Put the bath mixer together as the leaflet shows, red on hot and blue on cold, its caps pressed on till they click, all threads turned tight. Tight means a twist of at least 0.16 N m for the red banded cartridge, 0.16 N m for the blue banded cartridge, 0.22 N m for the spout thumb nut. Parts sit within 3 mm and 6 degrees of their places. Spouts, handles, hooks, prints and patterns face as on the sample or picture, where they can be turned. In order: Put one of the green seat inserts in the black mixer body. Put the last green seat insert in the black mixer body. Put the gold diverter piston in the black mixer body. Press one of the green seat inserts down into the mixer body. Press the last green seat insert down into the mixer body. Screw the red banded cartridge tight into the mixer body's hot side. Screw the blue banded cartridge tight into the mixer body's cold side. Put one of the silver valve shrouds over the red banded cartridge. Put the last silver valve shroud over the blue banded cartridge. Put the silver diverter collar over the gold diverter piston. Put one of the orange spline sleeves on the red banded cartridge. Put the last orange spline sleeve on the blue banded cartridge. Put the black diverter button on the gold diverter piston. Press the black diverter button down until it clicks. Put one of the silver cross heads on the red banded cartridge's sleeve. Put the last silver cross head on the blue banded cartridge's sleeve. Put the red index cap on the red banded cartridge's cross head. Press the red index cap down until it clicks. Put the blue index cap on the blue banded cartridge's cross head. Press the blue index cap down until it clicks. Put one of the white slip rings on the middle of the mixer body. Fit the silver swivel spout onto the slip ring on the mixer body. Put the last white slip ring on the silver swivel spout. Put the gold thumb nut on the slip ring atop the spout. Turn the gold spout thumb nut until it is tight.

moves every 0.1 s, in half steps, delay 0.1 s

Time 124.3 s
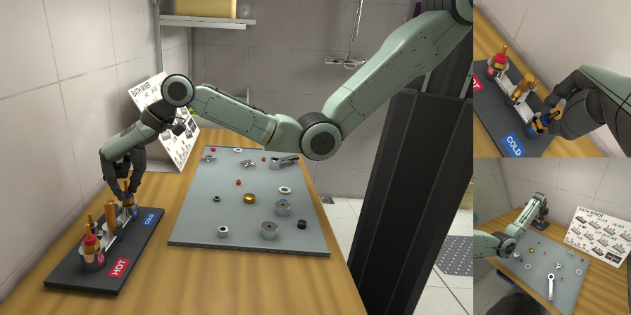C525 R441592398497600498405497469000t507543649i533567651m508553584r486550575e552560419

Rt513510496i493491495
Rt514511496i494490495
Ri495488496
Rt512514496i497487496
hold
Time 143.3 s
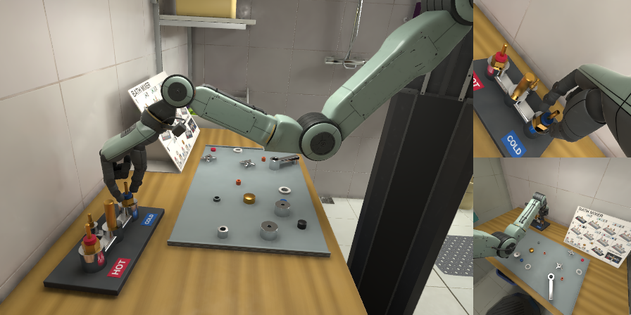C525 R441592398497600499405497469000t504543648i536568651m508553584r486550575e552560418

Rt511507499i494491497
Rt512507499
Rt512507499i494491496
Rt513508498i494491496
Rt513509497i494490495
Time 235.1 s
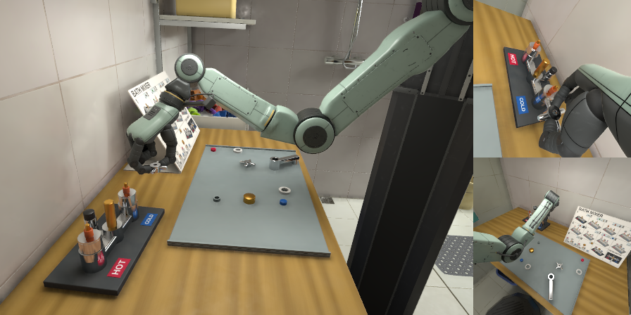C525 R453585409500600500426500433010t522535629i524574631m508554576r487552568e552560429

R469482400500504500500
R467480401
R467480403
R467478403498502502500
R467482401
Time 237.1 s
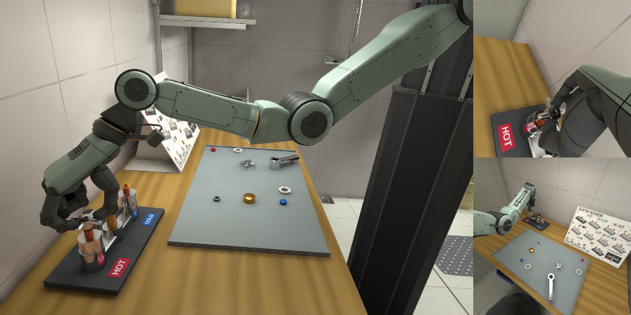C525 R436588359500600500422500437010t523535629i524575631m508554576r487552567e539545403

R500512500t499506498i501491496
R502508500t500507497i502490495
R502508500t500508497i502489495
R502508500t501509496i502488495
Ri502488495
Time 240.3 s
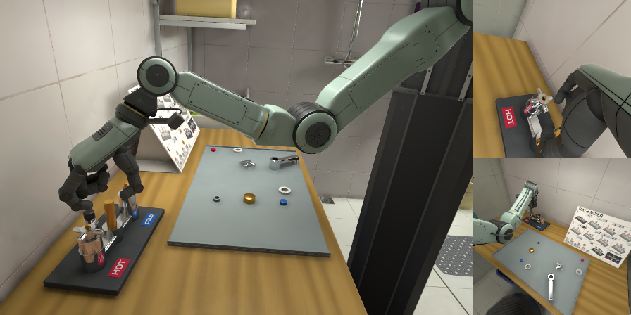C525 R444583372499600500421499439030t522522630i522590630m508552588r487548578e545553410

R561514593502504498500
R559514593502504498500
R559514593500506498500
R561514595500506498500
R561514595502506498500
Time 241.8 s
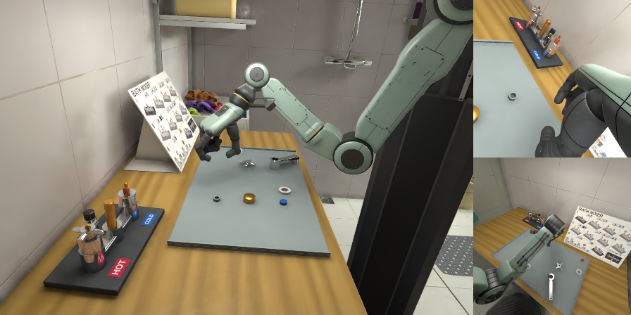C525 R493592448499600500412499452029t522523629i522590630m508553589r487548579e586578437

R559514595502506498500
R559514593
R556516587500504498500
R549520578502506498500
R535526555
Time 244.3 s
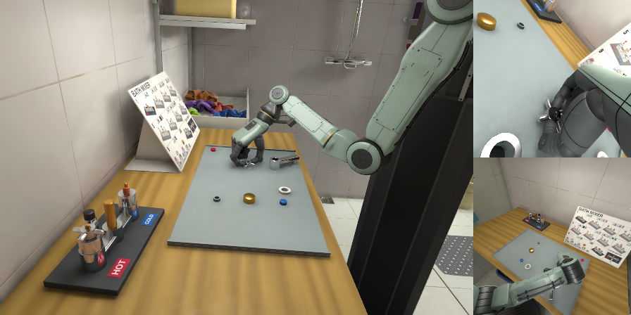C525 R514613482500600500409500458011t522533629i524574630m508553589r487548579e598580441

Rt501510496i502489495m500500496r500500497
R500496500m500500496r500500497
R498484498m500500496r500500497
R493468491i502488495m500500496r500501497
R475462472500498500500m500500496r500501497
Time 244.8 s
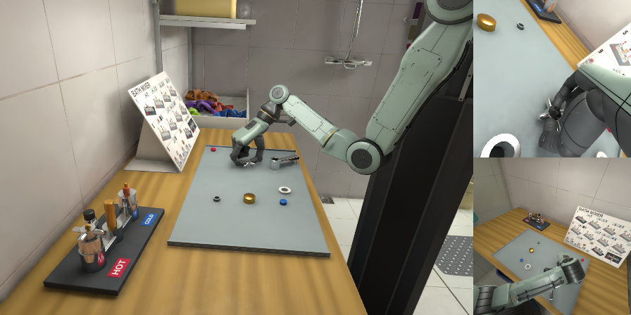C525 R514612482500600500409500458009t523536628i524574630m508553582r487548573e598580441

R457462452500496500500
R442466433500494500500m500501497r500501497
R433472424498492500500
R428474420498492500500
R428474420500494500500m500501499r500501498
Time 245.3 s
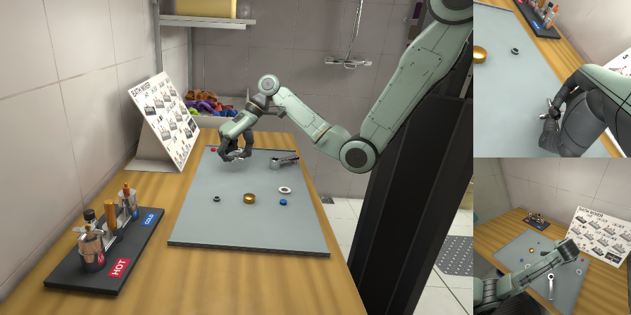C525 R502603467500600500411500454009t523536628i524574631m508554577r487550569e591579440

R430474420500494502500
R430474420498494502500
R428474420498494502500
R428474420498494502500
R428474420498494502500
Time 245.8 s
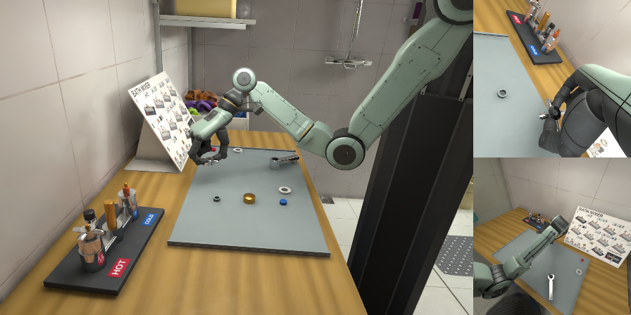C525 R482596445500600500414501449010t523536628i524574631m508555576r487551567e578575438

R430474420500494502500
R430474420500492500500
R428474420498492500500
R428474420498494502500
R428474422500494502500
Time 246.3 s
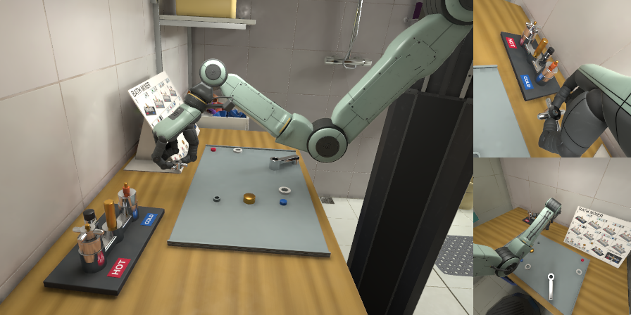C525 R463589423501600500418501443010t523536628i524574631m508555576r487551567e561567432

R428474422500494502500
R430476422498494502500
R439486431498494502500
R453498448500494502500
R471512471
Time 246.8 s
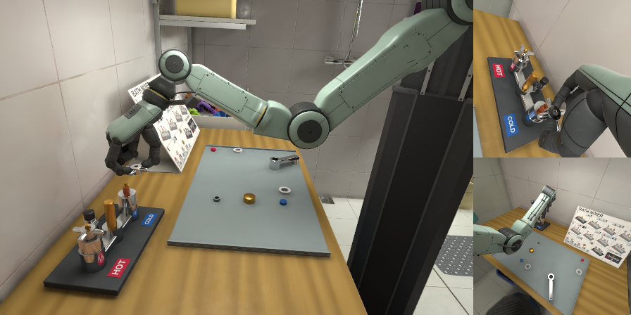C525 R444583402501600500421501438010t523536628i524574631m508555576r487551567e545554424

R489518489
R498514500t499509497i502488494r500501500
R500504502
hold
R500500500500500502500
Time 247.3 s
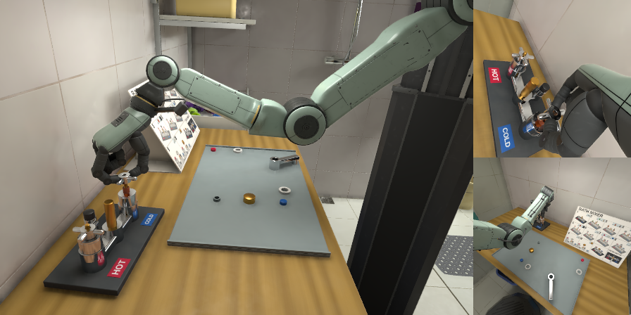C525 R440586398501600500422501437010t522536629i524574631m508555576r487552567e543552422

R500500500
R500502500
R500512502496496502500
R502524502494494505500
R502522502
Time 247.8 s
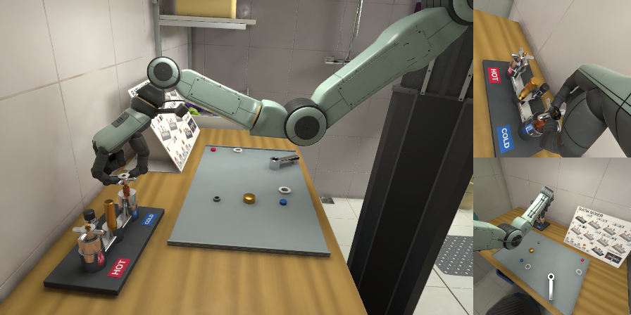C525 R440587398499600499423499436010t522536629i524574631m508555576r487552567e543553422

R502514500
R500510500
R500510500
hold
hold
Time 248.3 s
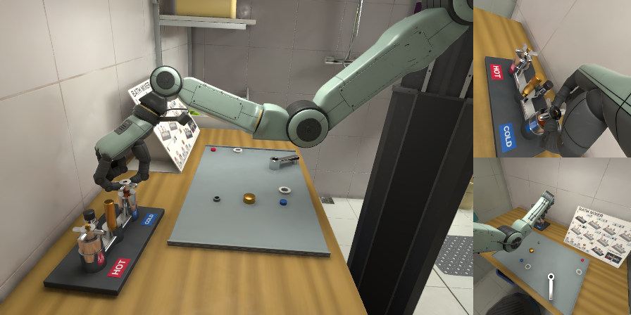C525 R440591398498600498424497435010t522536628i524574630m508555576r487552567e545554423

R502512500
R502518500
R502522500
R502524500t502509497i503487494
R502526500
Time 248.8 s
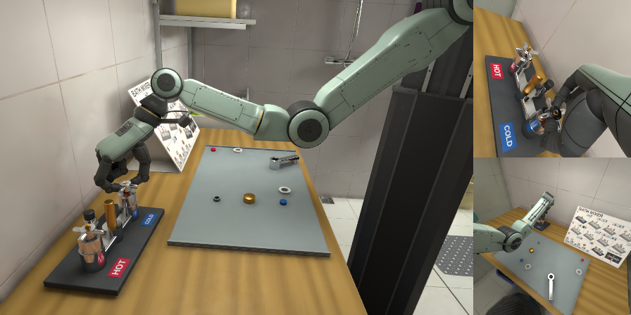C525 R440592398497600498424496435010t521536628i524575630m508555576r487552567e545555423

R502526500
R502522500
hold
hold
R502510498t500505499i500493498
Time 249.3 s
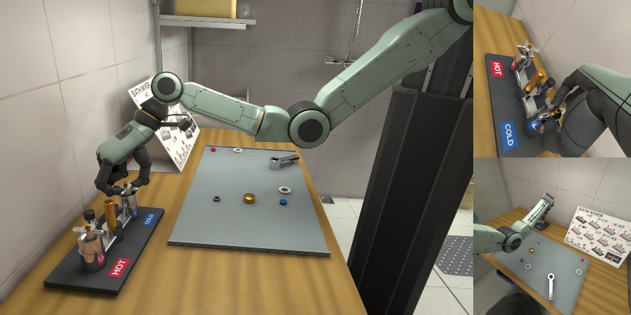C525 R440594398497600497424496435010t522536628i525575630m508555576r487552567e545555423

R500502498t500501500i500499500
R500500498t500499500i500501500
hold
Rt500499499i500500499
Rt500498500i500501500
Rt500495500i500504500
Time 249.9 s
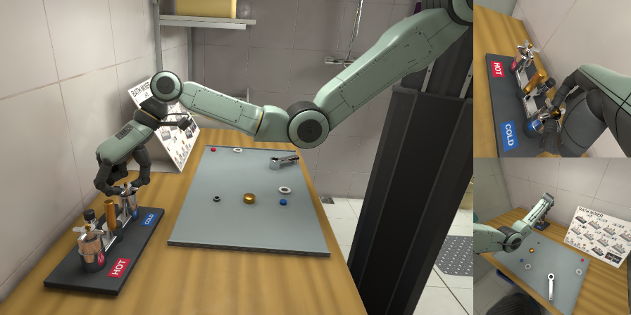C525 R440593398498600498424497435012t522534628i525576630m508555576r487552567e545555423

Ri500504500
Rm500500501r500500501
Rt500501500i499502500m500499506r500498505
R500486502t500498500i498505500m500500507r500498506
R502460504t500496500i498506500m500500507r500499506
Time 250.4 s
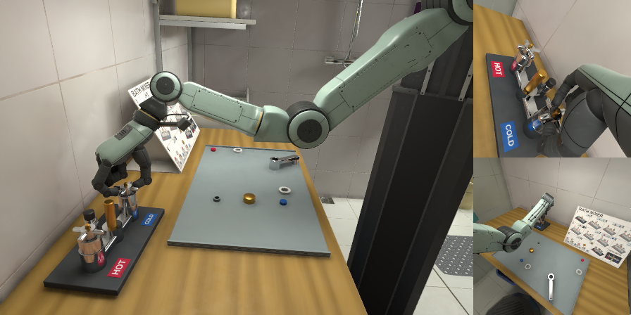C525 R440593398498600498424497435018t522530628i524581630m508554580r487551570e545555423

R508446525m500500506r500499507
R522450558500504500500m500499505r500499506
R532470581500508500500m500499505r500498505
R535492593500510498500m500499503r500499502
R537506597500510498500
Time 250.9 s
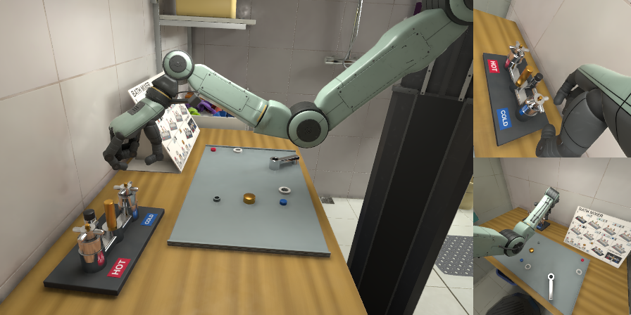C525 R445583411497600498421496439025t522526628i523586630m508553589r487548579e547556428

R535510599502510498500
R537512599502510498500
R535510597502510498500
R535510597502510498500
R535510597500510498500
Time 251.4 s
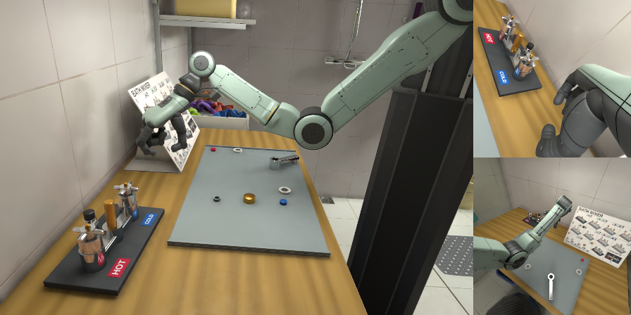C525 R455585439498600499416497446025t522526628i523586630m508553590r487548579e555562438

R537512597500510498500
R537510597502510498500
R535508597502510498500
R535510597502510500500
R537510597502510500500
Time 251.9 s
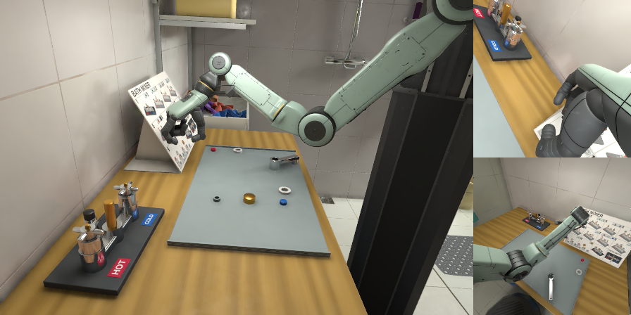C525 R465588466498600499411498455025t522526628i523586630m508553590r487548579e561564449

R537510597502510498500
R535510597500510498500
R535510597500510498500
R535510597502510500500
R535512597502512500500
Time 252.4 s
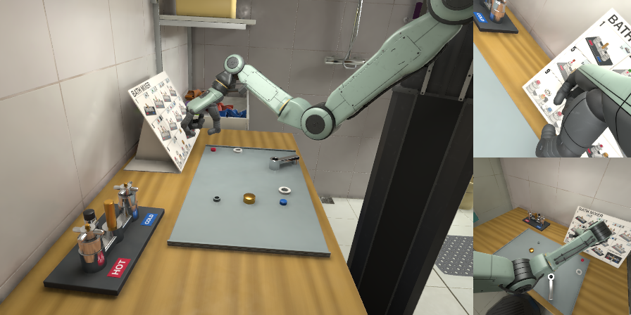C525 R475591493499600499407499464025t522526628i523586630m508553590r487548579e566563459

R534522587502512498500
R529536572502510498500
R517544549502506500500
R508544521502504500500
R502532504
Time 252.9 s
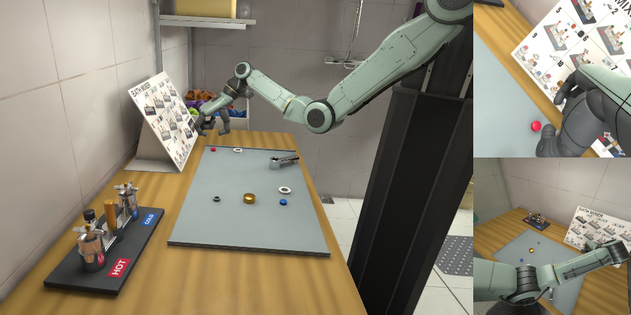C525 R482598511500600499404500471025t522526628i523586630m508553590r487548579e570561467

R500514498
hold
hold
R500500500
R500510500t500503500i500497500
R500528500t500505500i500495500
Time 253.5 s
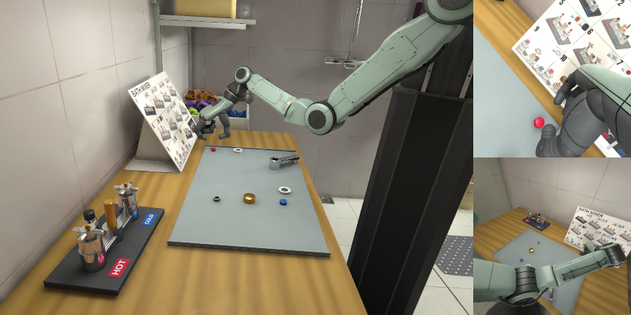C525 R482602512500600500404500472025t522526628i523586630m508553590r487548579e571561467

R500542500
R500548498i500495500
R500540498t500502500i501495500
R502524500i501495500
R502510500t500503500i501495500
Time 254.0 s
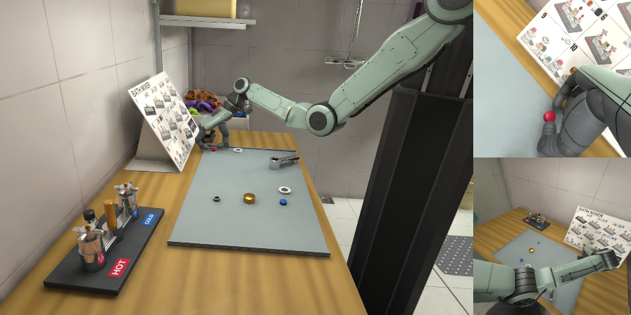C525 R482613512500600500404500472016t522531628i523579630m508553590r487548579e572562466

R500502500t500503500i500495500
Rt500504500
Rt500504500i500496500
Rt500504500i501496500
Rt500503500i501496500
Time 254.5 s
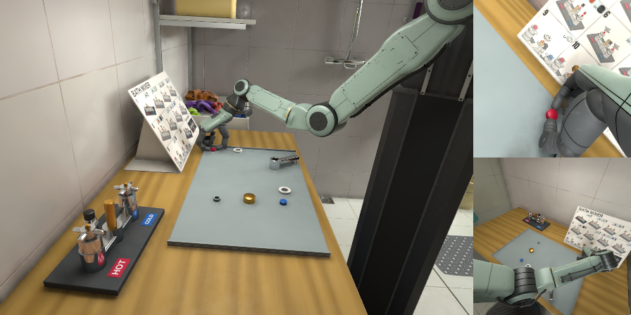C525 R482614512500600500404500472008t522535628i524574630m508553590r487548579e572562466

Rt500499500i500499500
Rt500501499i500498499m500500498r500500498
Rt500504498i500496498m500499496r500500496
R502492500
R500476500t501506498i501495498m500500496r500500496
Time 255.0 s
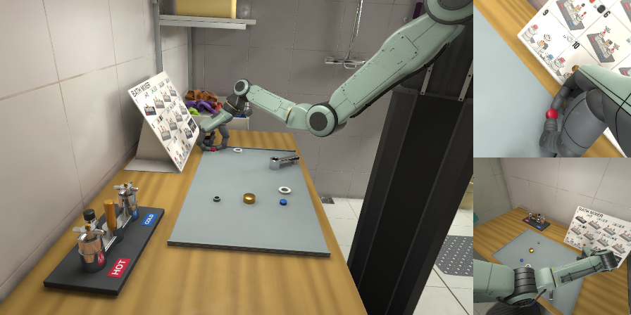C525 R482614512500600500404500472006t522537628i524572630m508552588r487548577e572563466

R497458490i501495498m500500496r500500497
R492442475500498500500m500500496r500500497
R485444449m500500496r500501497
R477454424500496500500m500500496r500501497
R471470406
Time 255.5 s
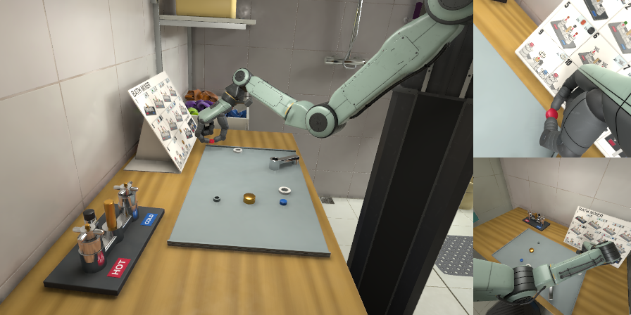C525 R480602506500600500404500471005t522538628i524572630m508552581r487549572e571563464

R470480398498496498500m500500497r500501497
R470484398498494498500
R471484400500494500500m500501498r500501498
R469484400500496500500
R468484399498496500500m500502499r500502499
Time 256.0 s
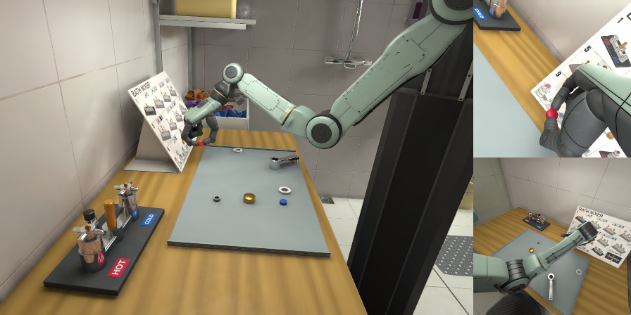C525 R472596479500600501406500467005t522538628i524572630m508552577r487550568e569567452

R470484398498494500500
R471482400
R471482400498496502500
R471484400500496502500
R470484398500496500500
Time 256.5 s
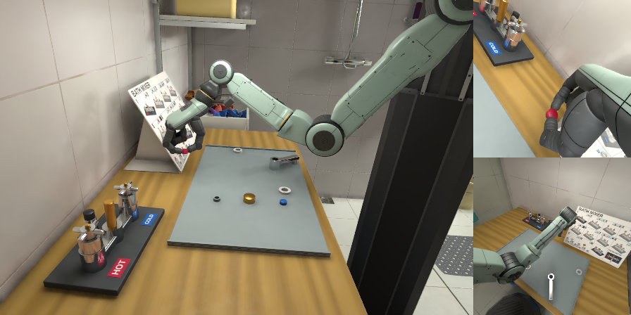C525 R464591452500600500407500463006t522538628i524572630m508554576r487552567e565568441

R470482398498494500500
R471484400498494500500
R471484400
R471482400500496500500
R471482400500494502500
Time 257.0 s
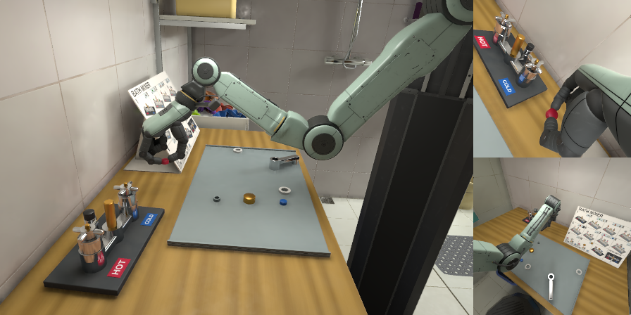C525 R456587424500600500408500460006t522538628i524572630m508554576r487552567e559565430

R469482400
R471484400498496500500
R471482400498496500500
R471484400500496502500
R471484400500494502500
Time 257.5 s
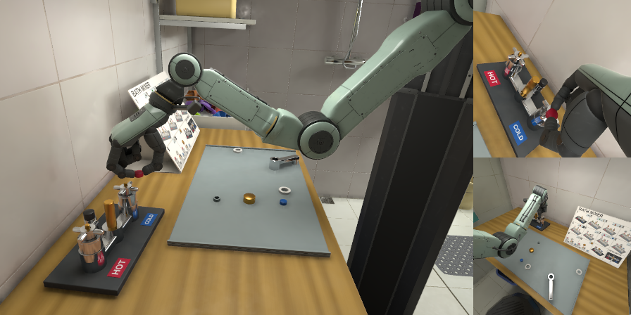C525 R447582396500600500410500456006t522538628i524572630m508554576r487552567e551559419

R470482398
R471484400498496500500
R469490400498496500500
R474506414500496502500
R482528437500496502500
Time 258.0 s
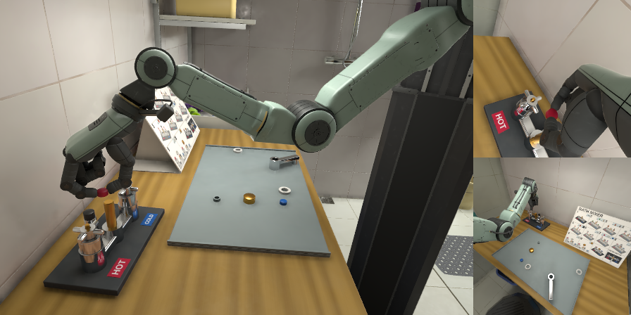C525 R439579368501600500412501452006t522538628i524572630m508554576r487552567e542549406

R491538465
R497532488
R500522502
R500510504
hold
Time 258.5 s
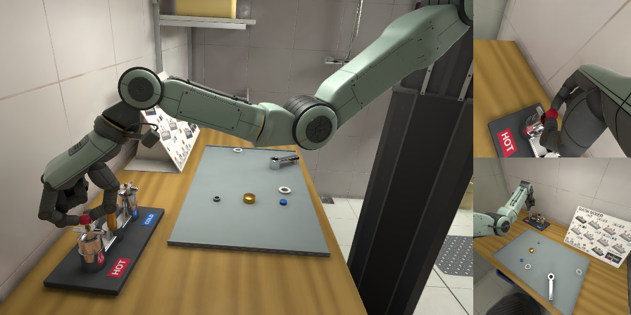C525 R436586359500600500413500451006t522538628i524572630m508554576r487552567e541547401

hold
R500504502498500502500
R500506502498500504500
R500508502
R500508500
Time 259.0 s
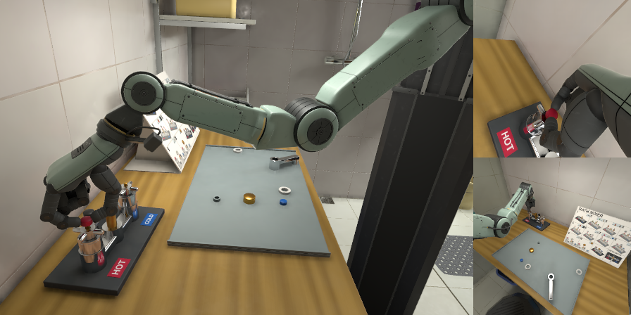C525 R436587359499600500413499451006t522538628i524572630m508554576r487552567e542548402

R502510500
R500508500
R500504500
hold
hold
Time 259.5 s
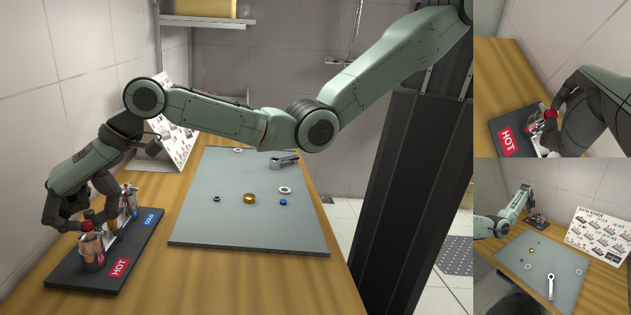C525 R436589359498600500413498451006t522538628i524572630m508554576r487552567e542549402

Rt501504499i501496499
Rt500501500i500499500
Rt500499500i500501500
hold
Ri500501499
Rt500499500
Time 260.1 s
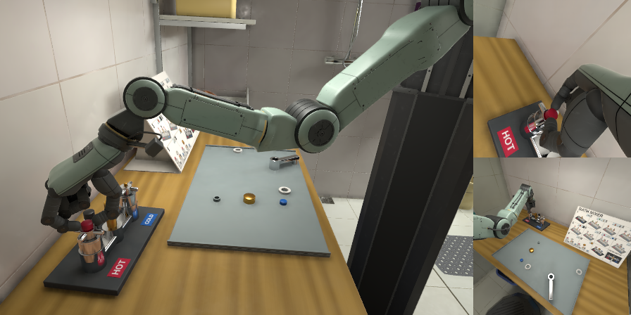C525 R436589359498600500413498451008t522537628i524573630m508554576r487552567e542549402

Rt500496500i499503500
Rt500495500i499504500
Ri499504500m500499502r500499502
Rt500500501i500503500m500499506r500498506
Rt500502500m500498509
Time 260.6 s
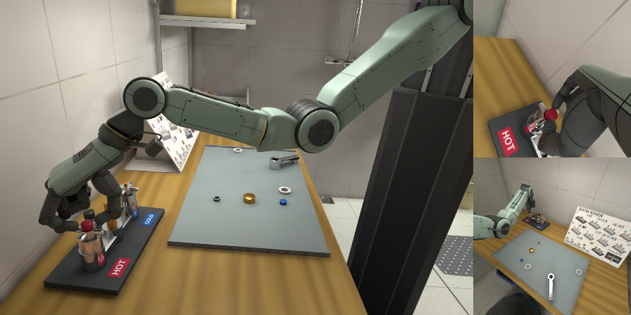C525 R436589359498600500413498451014t522532628i523577630m508554576r487552567e542549402

Rt500502500m500499509r500499506
Rm500500507r500499506
Rr500499506
Rm500500502r500499504
Rm500500501
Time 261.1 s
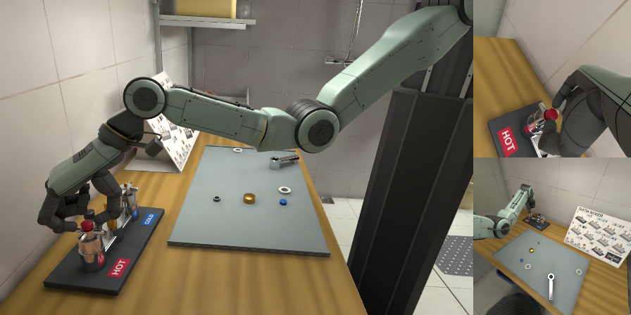C525 R436589359498600500413498451013t522533629i524579630m508553588r487549578e542549402

hold
R500498500m500500501
R500488500
R502478500
R511478507
R519486514500500498500
